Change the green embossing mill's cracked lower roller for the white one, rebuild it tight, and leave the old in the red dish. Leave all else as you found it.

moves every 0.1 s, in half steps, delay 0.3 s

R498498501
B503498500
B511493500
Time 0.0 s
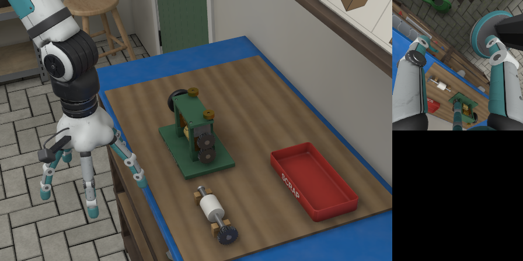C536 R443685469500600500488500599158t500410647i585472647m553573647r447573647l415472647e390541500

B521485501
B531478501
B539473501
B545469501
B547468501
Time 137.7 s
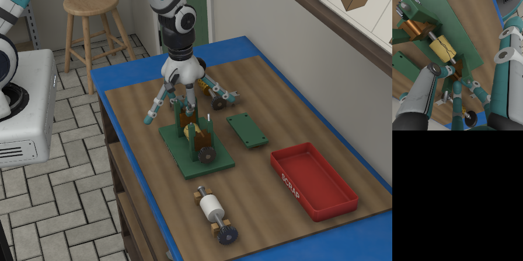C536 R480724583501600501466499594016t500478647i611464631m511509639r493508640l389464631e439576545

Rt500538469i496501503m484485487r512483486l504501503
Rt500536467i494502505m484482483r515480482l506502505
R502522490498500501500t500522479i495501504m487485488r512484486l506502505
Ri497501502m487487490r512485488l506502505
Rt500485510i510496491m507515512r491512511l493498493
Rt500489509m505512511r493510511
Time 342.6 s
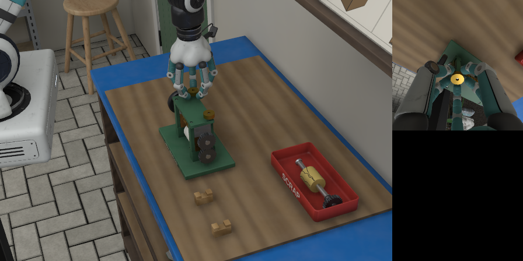C536 R486712584500600500512500401034t500475646i523493647m514520647r485519647l477492646e436571541

R499498498500398500500
R498498496500396500500
R498498496500396500500
R499498498500396500500
R499498498500396500500
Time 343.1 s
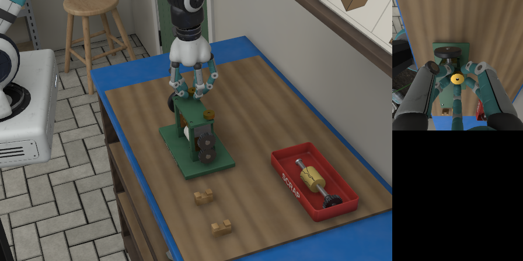C536 R486712584500600500588499453034t500475647i524492647m514520647r485520647l476492646e436571541

R497498499500398500500
R498498496500398500500
R498498496500396500500
R499498498500396500500
R497498499500396500500
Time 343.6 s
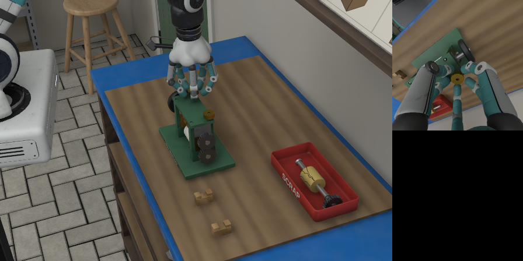C536 R486712584500600500589500546034t500475647i524492647m514520647r485520647l476492646e436571541

R497498499500398500500
R498498496500398500500
R499498498500396500500
R499498498500396500500
R499498498499396498500
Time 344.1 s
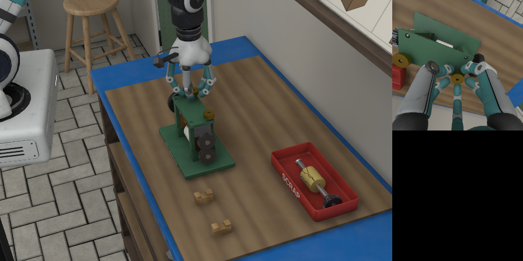C536 R486712584500600500512500599034t500475647i524492647m514520647r485520647l476492646e436571541

R498498496499396498500
R496496497500398500500
R497496499500398500500
R499498498500396500500
R499498498500396500500t500503500i498501500m499498500r502499500l502501500
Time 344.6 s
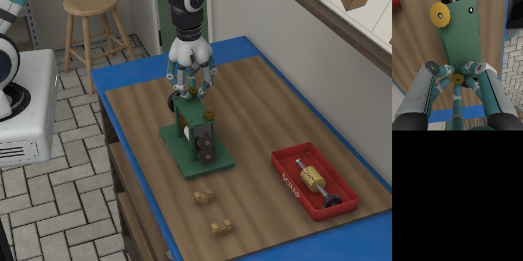C536 R486712584500600500425500566034t500475647i524492647m514520647r485520647l476492646e436571541

R498498496500396500500t500506500i495502500m497496500r503496500l504502500
R498498496502404499500m497496500r503496500l504502500
R499498498502440499500t500506500i495502500m497495500r503496500l505502500
R499498498500478500500t500501500i495502500m497495500r503496500l505501500
Ri497501500m500499500r501500500l500500499
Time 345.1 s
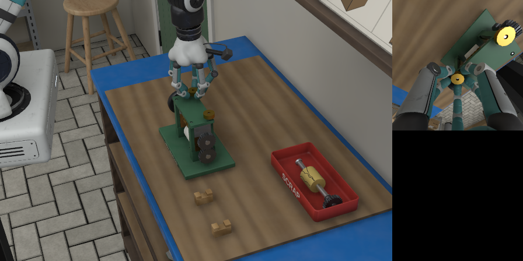C536 R486712584500600500403500476028t500479647i521493647m513518647r487518647l479493647e436571541

Rt500506497i493502496m495492495r505494496l507502496
R499500498500508500500t500512494i487504492m491487491r509489492l513505492
R499498498500544500500t500515492i482506489m488483488r512484489l518507490
R497498499500582500500
R497496499502600499500r510484490
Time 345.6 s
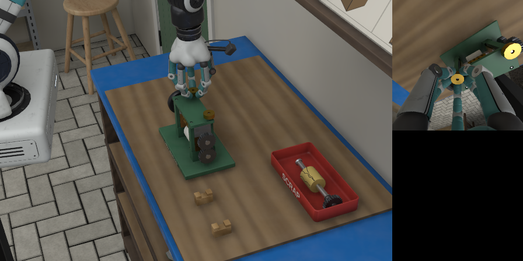C536 R486712584500600500409500459023t500481647i518494647m511516647r488516647l481493646e436571541

R498496496502604499500l517505491
R498496496500604500500i483508490r509484490
R499496498500604500500
R499498498500604500500
R497496499500602500500
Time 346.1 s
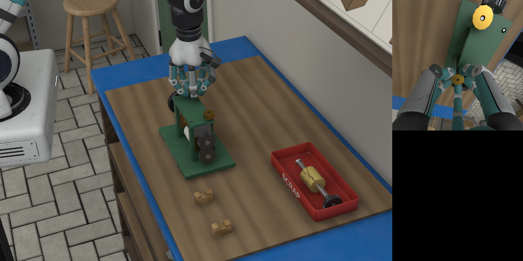C536 R486712584500600500407500537022t500482647i517493646m511515647r489516646l482494646e436571540

R499496498500602500500
R499498498502604499500
R499496498502604499500
R499496498500604500500
R499498498500604500500
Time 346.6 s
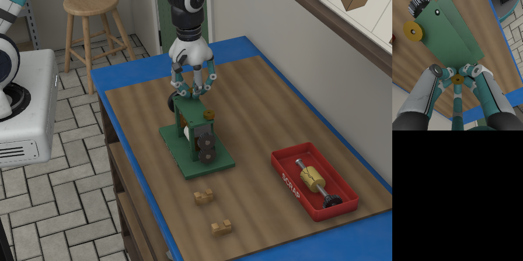C536 R486712584500600500477500597022t500482647i518494646m511516647r489516646l482494646e436571541

R499498498500604500500
R499496498500604500500
R499496498500604500500t500513493r508484490l516507491
R499498498502602499500
R499498498502602499500
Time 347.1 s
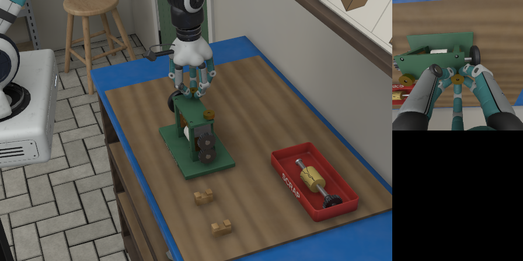C536 R486712584500600500568500574022t500482647i518494646m511516647r489516646l482494646e436571541

R499496498500604500500i484508490
R499496498500604500500
R498498496500604500500
R498496496502604499500
R498496496500604500500
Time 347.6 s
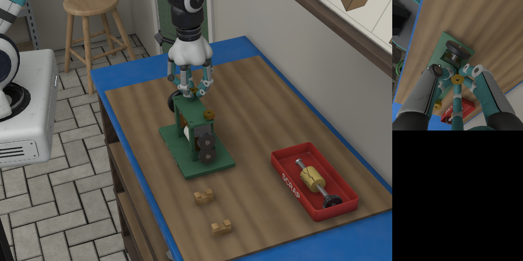C536 R486712584500600500599500486022t500482647i518494646m511516647r488515646l481494646e436571541

R498498496500604500500
R498498496500604500500
R498496496500604500500
R498496496500602500500t500512494i485508491m490485490r508485491l515506491
R498498496500602500500t500505497i493504496m495493496r504493496l507503496
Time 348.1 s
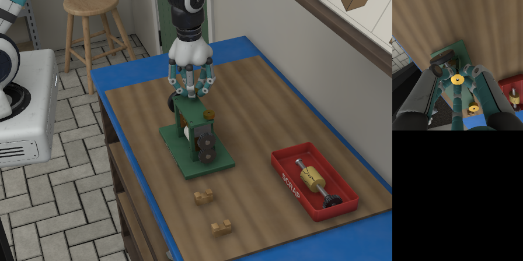C536 R486712584500600500544500410022t500482647i518494646m511516647r488515646l482494646e436571541

R498498496500604500500t500499500i500499500m500500501r501500500l500500501
R498496496500578500500i501500500m500501500r500501500l499500500
R497498499499534498500i501500500m500501500r499500500
R497498499499508498500t500500499m500501499r499500499l500500499
Rt500499499i502500499m501501499r498501499l499499499
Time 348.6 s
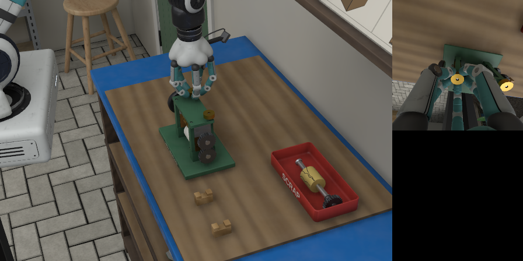C536 R486712584500600500453500412025t500480647i519493647m512516648r488517647l480494647e436571541

Rt500495499i505499499m503504499r497504499l495498499
Rt500495500r497504500l496498500
Rm502502500r499502500l497499500
R499498498500472500500t500499501i501500501r500501501
R499498498500430500500
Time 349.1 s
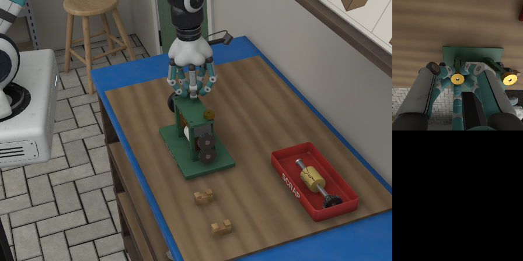C536 R486712584500600500446500416031t500477646i522492646m513519646r486519646l477493646e436571541

R498498496500406500500
R498498496500398500500
R499498498500396500500
R499498498500396500500
R499498498501398502500
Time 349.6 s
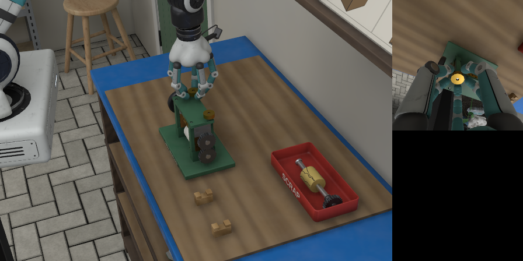C536 R486712584500600500496500400035t500475647i524492647m515520647r485521647l476492646e436571541

R498498496501398502500
R498498496500396500500
R497498499500396500500
R497498499500396500500
R499498498502396499500
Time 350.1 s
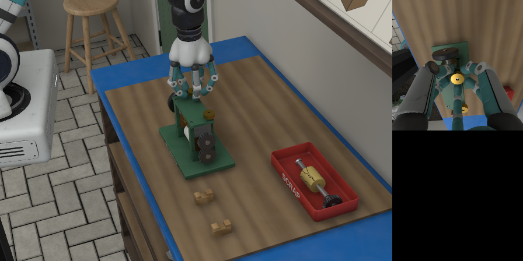C536 R486712584500600500580500440035t500475647i524492647m515520647r485521647l476492646e436571541

R499498498500398500500
R498496496500398500500
R498498496500396500500
R499498498500396500500
R499498498500396500500
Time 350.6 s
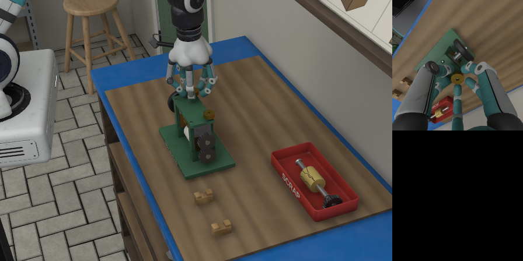C536 R486712584500600500595500532035t500475647i524492647m515520647r485521647l476492646e436571541

R497498499500396500500
R496498497500398500500
R499498498500398500500
R499498498500396500500
R499498498500396500500
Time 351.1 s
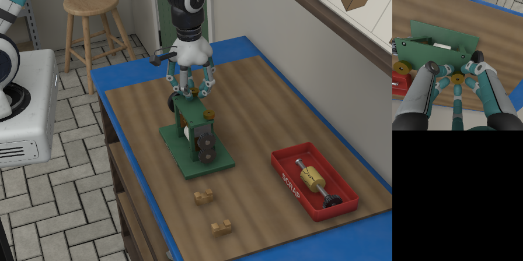C536 R486712584500600500527500596035t500475647i524492647m515520647r485521647l476492646e436571541

R498498496500396500500
R498498496502398499500
R496498497502398499500
R497496499500396500500
R499496498499396498500
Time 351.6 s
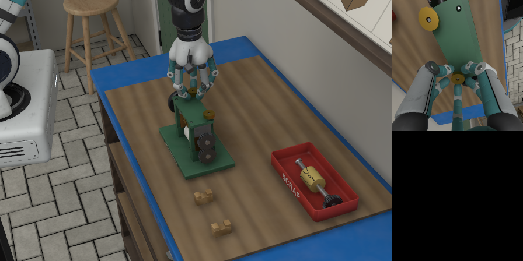C536 R486712584500600500436500577035t500475647i524492647m515520647r485521647l476492646e436571541

R499498498500396500500t500504500i497501500m499498500r502497500l502501501
R499498498500396500500t500506500i495502500m497496500r503495500l504501501
R499498498500410500500t500506499i494502499
R498498496500448500500t500506500i494502500m497496500r504495500l506502500
Rt500501500i495502500m497496500r501499500l506502500
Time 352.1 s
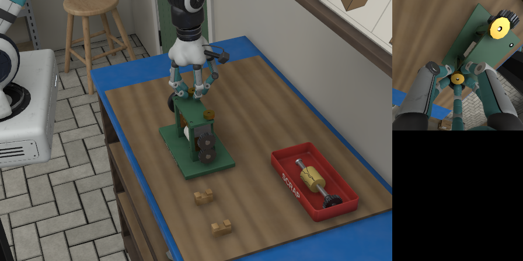C536 R486712584500600500400500490032t500477647i523492647m514520647r486520647l476492647e436571541

Ri500500499m500499500r501499499l506502500
Rt500507496i491502495m495493495r507491494l508503495
R497500499502512499500t500516492i480506488m489484489r514482488l519506488
R497498499502550499500t500520489i474508484m485479484r517478483l525508482
R498498496500584500500t500517491i478507487m487483488r513481487l520507487
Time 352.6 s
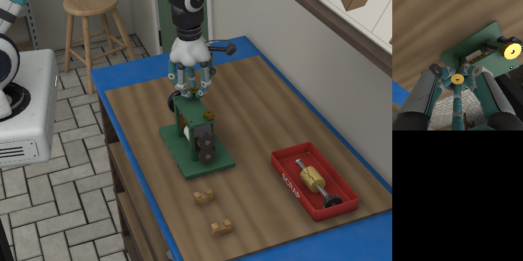C536 R486712584500600500409500459025t500480647i519494647m512517647r487517648l481494648e436571541

R498498496500598500500i477507486m486482487r513480487l521507487
R498496496500600500500t500519489i475507484m485480484r514477484l524508484
R499496498500600500500t500521487i472508481m483478482r516475481l526509482
R499498498500602500500t500522487m483477481r517474480l527509481
R497496499500602500500i471508480
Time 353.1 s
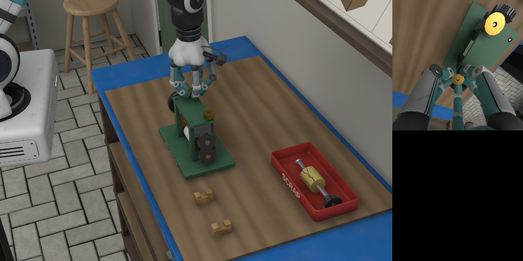C536 R486712584500600500402500519022t500482647i518495646m511515646r489516647l482494646e436571541

R497496499500600500500
R499498498500600500500r516474480
R499496498502600499500
R499496498502600499500
R499498498500600500500
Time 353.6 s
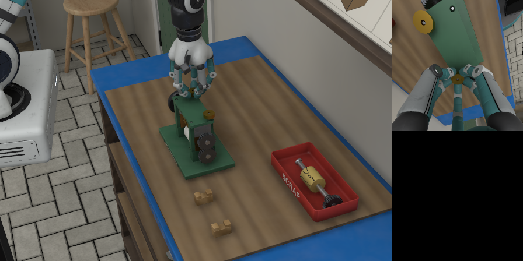C536 R486712584500600500458500591021t500482647i518495646m511515646r489516647l483494646e436571541

R499496498500600500500
R499496498500600500500
R499498498500600500500i471507480l527511480
R499496498500600500500
R499496498502600499500
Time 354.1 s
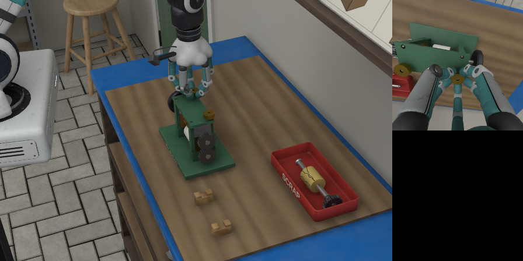C536 R486712584500600500548500588021t500482647i518495646m511515646r489516647l483494646e436571541

R499496498502596499500
R499496498500582500500
R499498498500568500500
R499496498500562500500
R499496498502562499500
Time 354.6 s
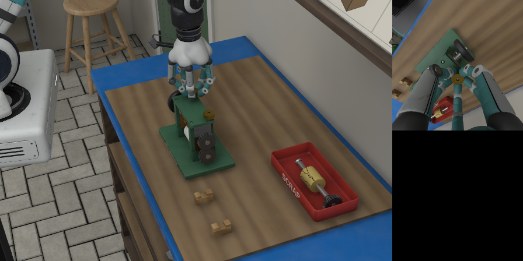C536 R486712584500600500599500516021t500482647i518495646m511515646r489516647l483494646e436571541

R499498498502562499500
R499496498500562500500r515474480l527509480
R499496498500562500500
R499496498500562500500m481478481l527507481
R499496498500562500500t501522486i472510481m480480481r517476481l528504481
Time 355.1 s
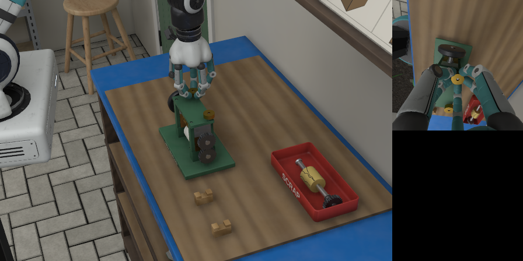C536 R486712584500600500591500458021t500482647i518494646m512514646r489515647l483495646e436571541

R498496496500562500500i474513481m478482482l530501481
R498496496500562500500i475515482m476483482r514474481l530498481
R498496496500562500500t501522487i476516482m476484482r513473481l530497481
R498496496499562498500t501522487i476517482m475484482l531496481
R498496496499558498500
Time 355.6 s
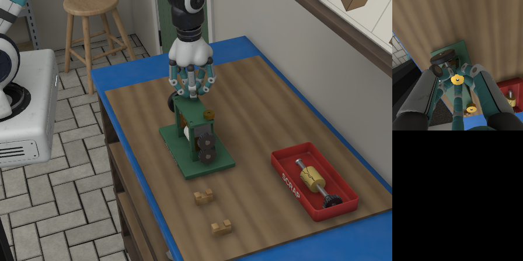C536 R486712584500600500553500415021t500482646i515490646m515511646r490516647l481499646e436571541

R498496496502542499500t501522486i476518481m474485481l531494480
R498496496502528499500t501522486i477519481m473486481r512472480l532493480
R498496496500524500500t501522486i477520481m472486481l532492480
R499498498500494500500
Rt501522487i477521481m471487481r511471481l532490480
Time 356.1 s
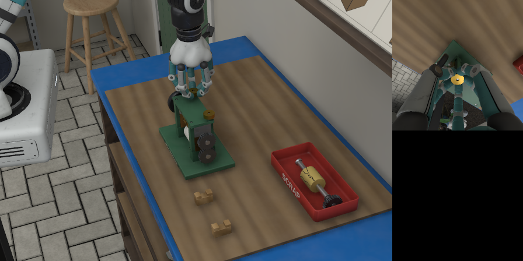C536 R486712584500600500509500400021t500482647i515490646m515511646r491516647l481498646e436571541

hold
Rt501522486i477519481m472487481r512472480l533495479
Rt501520488i480514484m476484481r516470478l517523485
R496498497500500500500t500520487i483508487m479484482
Ri488498494m486482485r521472478
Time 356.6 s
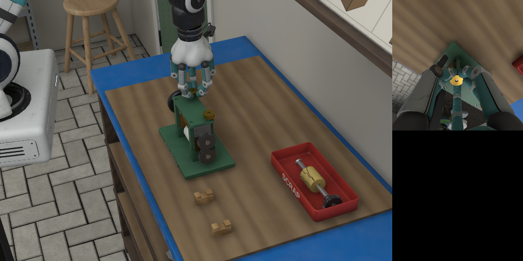C536 R487712584500600500511500401021t500483646i514496645m510514645r486517648l491482643e436571541

Ri492492498m492481487r522472477
Ri493491499m497483491r524472475
Rt499519488i493490499r525471475
Rt500510495i497498499m498491496r514484490l510509493
Rt500499500i499501499m500500499r500499500l499500500
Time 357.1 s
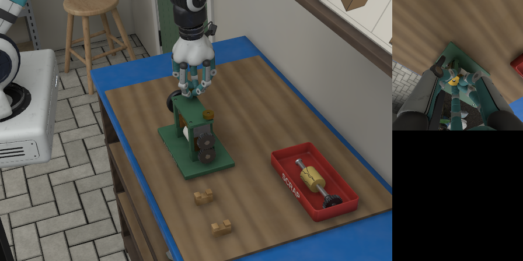C536 R487711584501600500511500401021t500485645i507508639m497516641r482517649l492483643e436571541

Ri500502498m500501500r499499500l499500500
Rt500498500i500502498m500501500r499499499l498500500
Ri501501499m501501500r499499499l497500500
R494504496t500498500r499500499l496500500
Rt500495500i505498501m504505501r498503499l491500501
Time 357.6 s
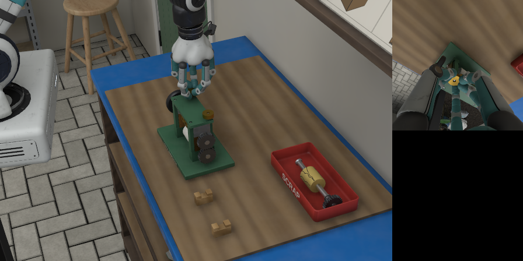C536 R487711585501600500511500401024t500484645i508507640m497517641r481519650l490482643e436571541

Rt500492500i513493504m511509504r500505498l485504503
Rt500492501i513488506m518508506r502503498l484504504
Ri511488505m516504504r503501498l487509503
Ri507492503m508499502r503500499l496506502
Ri504495502l500505501
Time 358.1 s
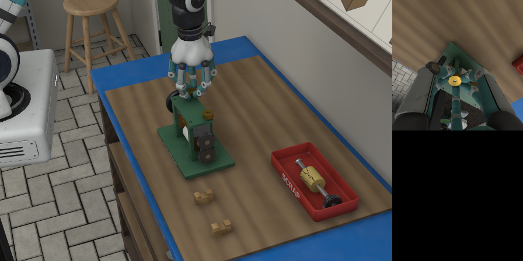C536 R486712584500600500511500401035t500477645i516504642m504522643r480522648l479484644e436571541

Rm500498500l502502500
Rr501499500l502501500
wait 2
R496486496500502500500t500495500i505498500m503503500r498503500l497499500
R493472495t500492500i508497500m505506500r496506500l494498500
R489454496t500490500i510496500m506508500r494509500l491497500
